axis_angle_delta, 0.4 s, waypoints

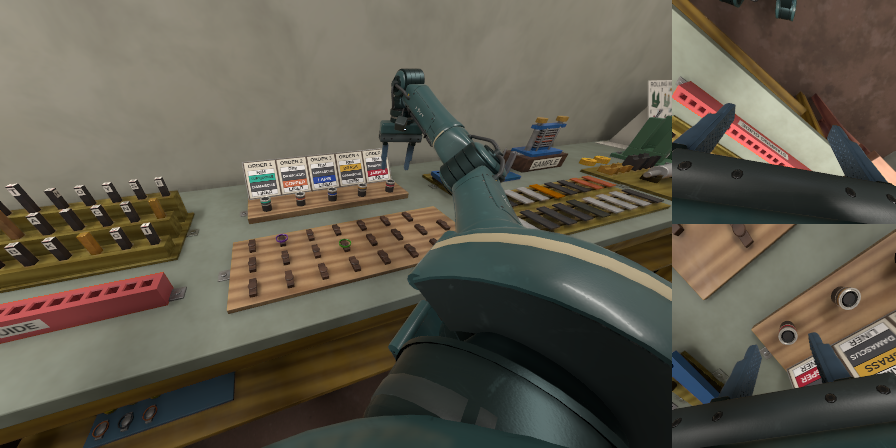R 399 -667 90, 1 0 -100, 78 63 0, 57. L 428 196 208, 0 0 -100, 0 100 0, 110. Base. Head -48 35. Camera 89 -65 333, 55 -60 -57, -74 -67 0

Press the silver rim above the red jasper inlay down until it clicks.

right position: -2.4 1.4 4.7; rotation: 0.62 -0.54 -0.57 0.2; gripper: 7.0
left position: 0.0 0.0 0.0; rotation: -0.28 -0.51 0.82 0.1
base: 0.0 0.0 0.0
